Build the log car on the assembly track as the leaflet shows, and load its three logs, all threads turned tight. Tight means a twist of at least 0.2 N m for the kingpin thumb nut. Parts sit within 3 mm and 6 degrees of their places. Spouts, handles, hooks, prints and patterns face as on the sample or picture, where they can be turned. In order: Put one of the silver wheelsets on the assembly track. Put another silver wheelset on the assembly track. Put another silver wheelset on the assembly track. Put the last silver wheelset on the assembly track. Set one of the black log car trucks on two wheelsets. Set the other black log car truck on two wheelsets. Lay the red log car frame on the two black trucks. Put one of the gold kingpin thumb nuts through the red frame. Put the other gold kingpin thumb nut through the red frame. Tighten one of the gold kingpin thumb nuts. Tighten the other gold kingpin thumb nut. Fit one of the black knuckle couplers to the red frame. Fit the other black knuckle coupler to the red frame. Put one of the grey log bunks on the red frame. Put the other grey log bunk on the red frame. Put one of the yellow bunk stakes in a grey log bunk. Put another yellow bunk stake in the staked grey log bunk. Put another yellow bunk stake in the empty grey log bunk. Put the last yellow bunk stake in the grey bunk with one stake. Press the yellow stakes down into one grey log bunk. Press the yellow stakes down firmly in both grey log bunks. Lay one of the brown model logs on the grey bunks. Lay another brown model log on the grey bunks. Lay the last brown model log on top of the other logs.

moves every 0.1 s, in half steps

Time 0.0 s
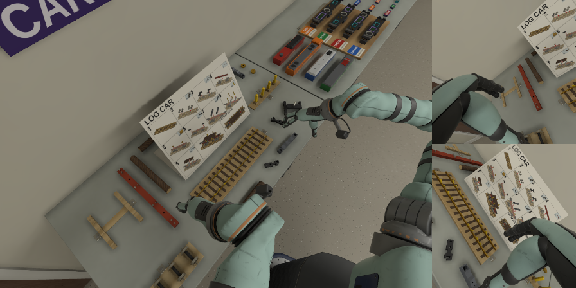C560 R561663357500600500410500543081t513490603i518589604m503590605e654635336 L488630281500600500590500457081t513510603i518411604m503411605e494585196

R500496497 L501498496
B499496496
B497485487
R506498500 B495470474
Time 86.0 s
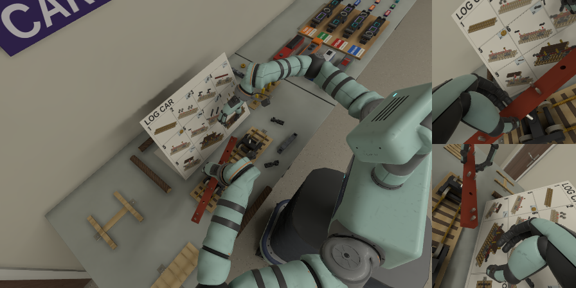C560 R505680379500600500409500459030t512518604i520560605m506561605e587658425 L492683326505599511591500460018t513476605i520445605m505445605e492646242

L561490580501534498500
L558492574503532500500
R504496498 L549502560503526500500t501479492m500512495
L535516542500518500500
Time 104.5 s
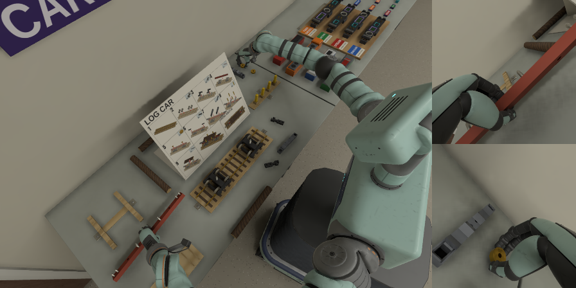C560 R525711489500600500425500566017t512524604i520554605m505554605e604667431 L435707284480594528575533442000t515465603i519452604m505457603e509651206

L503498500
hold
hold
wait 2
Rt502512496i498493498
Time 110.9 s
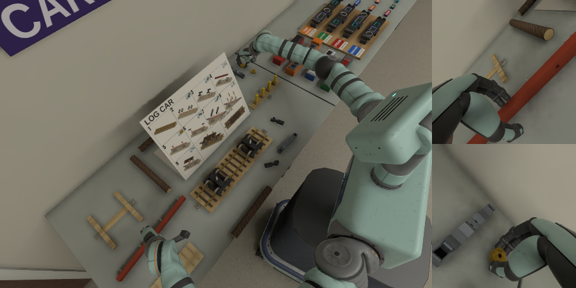C560 R525711489500600500425500566017t512524604i519554605m505553605e604667431 L441705279499600500581501441039t513487604i520435605m505435605e507646208

L512502492
L504504495
L501506498
L503504500
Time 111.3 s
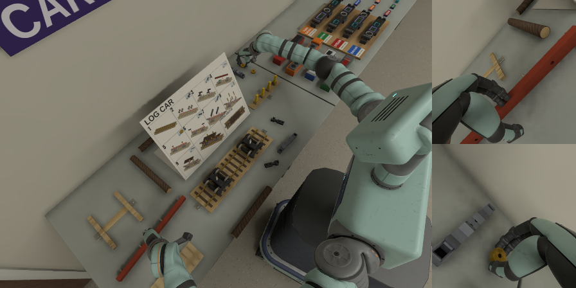C560 R525711489500600500425500566017t512524604i519554605m505553605e604667431 L443706278499600500581501441040t512487604i520435605m505435605e508646208

L505504497
L507504495
L511504493
L512504492
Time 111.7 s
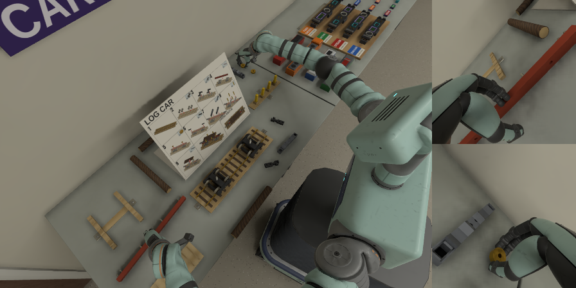C560 R526711489500600500425500566017t512524604i519554605m505553605e604667431 L444706277499600501581502441040t512487604i519434605m505434605e509645207

L512504492
L509504492i501499500
L509504492
L511502493
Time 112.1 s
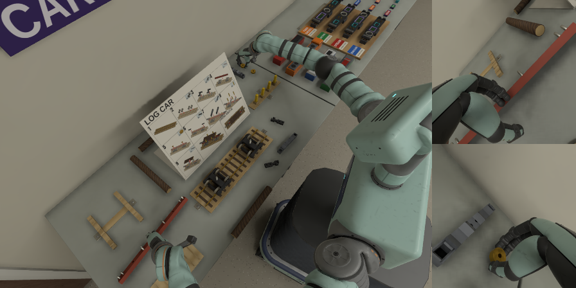C560 R525711489500600500425500566017t512524604i519554605m505553605e604667431 L446707276499600500581501441040t512487604i520435605m505435605e510645205

L511498493m500499500
L507494495
L499488502
L488486508e486502514
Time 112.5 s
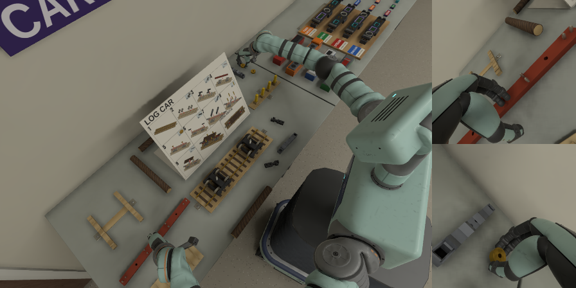C560 R526711489500600500425500566017t512524604i519554605m505553605e604667431 L447706275499600500581501441040t512487604i520434605m505434605e510644205

L473488519e475508526
L467490524
L477494518
L493494505500500500500
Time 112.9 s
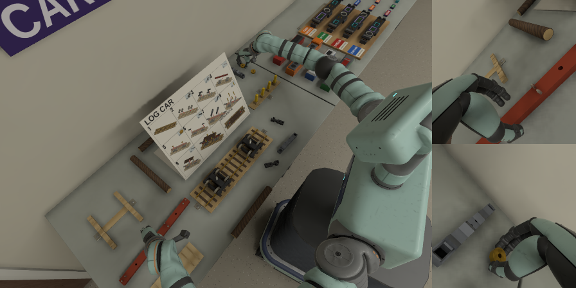C560 R525712489500600500425500566017t512524604i519554605m505553605e604666431 L440705280500600500581500441040t513487604i520434605m505434605e506646209

hold
L504496498
L503498500
L497506503503500503500
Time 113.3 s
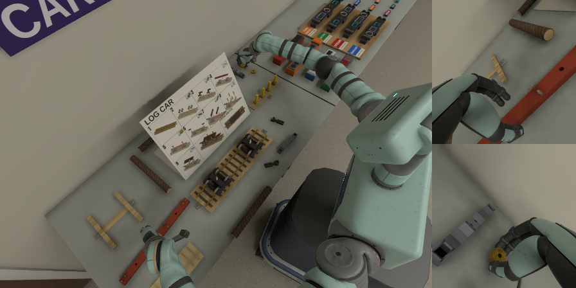C560 R526711489500600500425500566017t512524604i519554605m505553605e604666431 L441704279500600500581500441040t513487604i520434605m505434605e506646210

L493516505503500505500
L496520502
L500518500502500501500t500497500i500503500m500503500
L501516498t500496500i499502500m500502500
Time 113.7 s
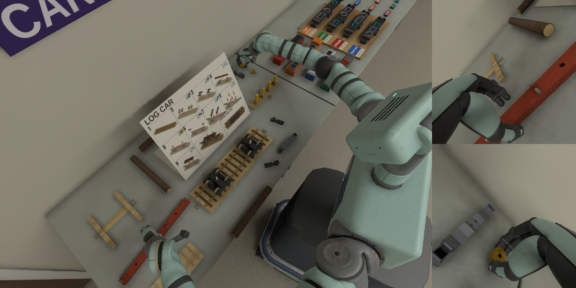C560 R525711489500600500425500566017t512524604i519554605m505553605e604666431 L439709280497600502581503441039t513487604i520435605m505435605e505648210

L501516498t501489499i499505500m500505499
L503510500t500498500i500501500m500501500
Lt501492499i500505499m500505499
Lt500504501i500499500m500499501
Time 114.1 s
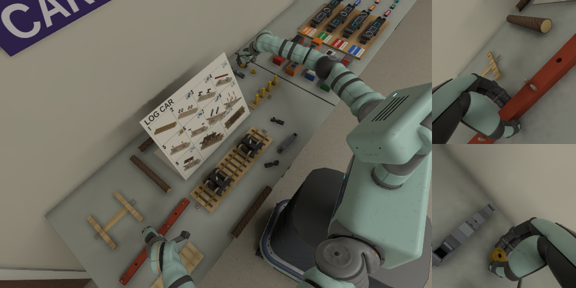C560 R525711489500600500425500566017t512524604i519554605m505553605e604666431 L439711280497600502581503441027t513479604i520439605m505439605e505649210

Lt500501501i500502501m500501501
Lt500498501i500503501m500504501
Li500505500m500505500
Lt500495500i500507500m500506500
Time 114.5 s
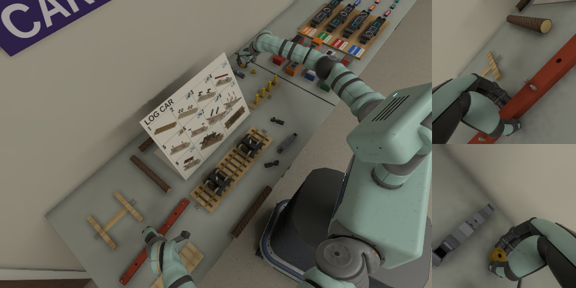C560 R526711489500600500425500566017t512524604i519554605m505553605e604666431 L439711280497600502581503441024t513479605i520443606m505443606e505649210

Lt500494500i500507500m500506500
Lt500497500i500504500m500506500
Lt500494499i500503499m500502499
Lt501485495i499506497m500505497
Lt502477492i498510496m499508495
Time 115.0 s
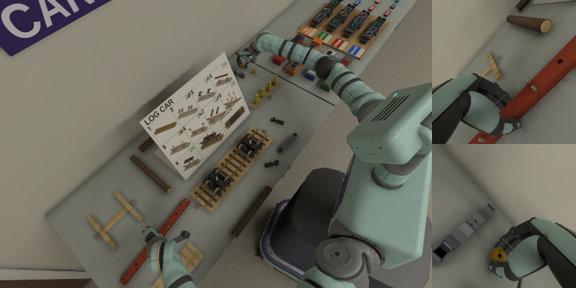C560 R526711489500600500425500566017t512524604i519554605m505553605e604666431 L439711280497600502581503441019t513478605i520446605m506445605e505649210

Lt502477491i498511496m499509495
Lt502477492m499510496
hold
Li499512496
L501498498
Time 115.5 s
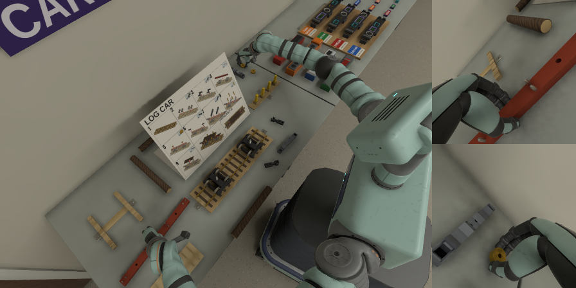C560 R525711489500600500425500566017t512524604i519554605m505553605e604666431 L439711280497600502581503441018t513477604i520446605m505446605e505649210

hold
L501494498
L501478498
L503456500
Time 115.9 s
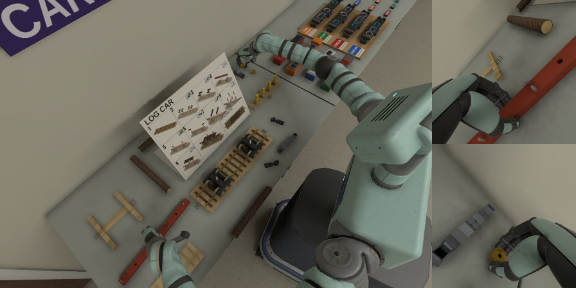C560 R525711489500600500425500566017t512524604i519554605m505553605e604666431 L439710280497600502581503441018t513477604i520446605m505445605e505648210

L510436506
R504494498 L517422514
R504482495 L529422527
R503470490500498500500 L543430539
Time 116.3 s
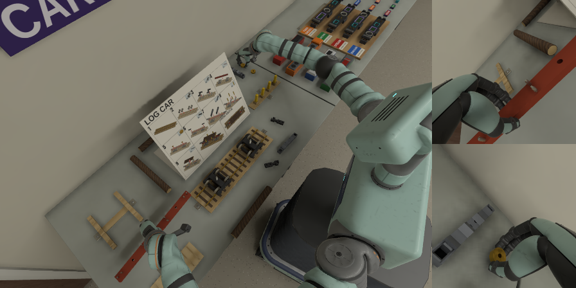C560 R526711489500600500425500566017t512524604i519554605m505553605e604666431 L442697283497600502581504441018t513477604i520446605m505445605e507643209

R506468471500492500500 L557442553500502500500
R510468451500484500500 L567454564500504500500
R514464428500476500500 L573464569500504500500
R516460409500472500500 L576470569
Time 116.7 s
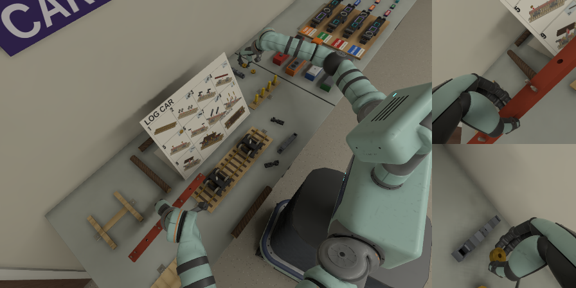C560 R527703479500600500418500557017t512524604i519554605m505553605e613663433 L456685297497600502580504440018t513477604i520446605m505445605e505640213

R517456402500470500500 L577474570501504498500
R518454400497468500500 L577478573e470494551
R518456398497466500500 L576482574501504498500e470490558
R518460398498466499500 L577486573500504500500e469496565
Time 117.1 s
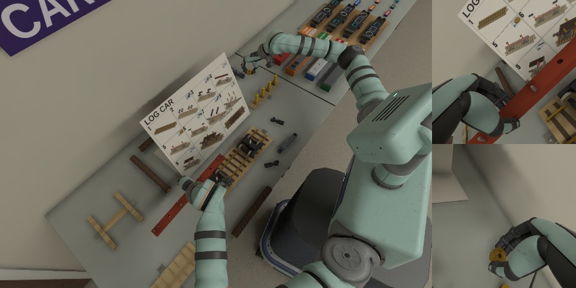C560 R531694457499600501407499536017t512524604i519554605m505553605e625657434 L473681314497600502578504438018t513477604i521446605m505445605e499639223

R518464398498466499500 L577490573e470496574
R518464398497468500500 L577492573501504498500e473496582
R519466396497468500500 L577496573501504498500
R519470393498466499500 L579500571501504498500
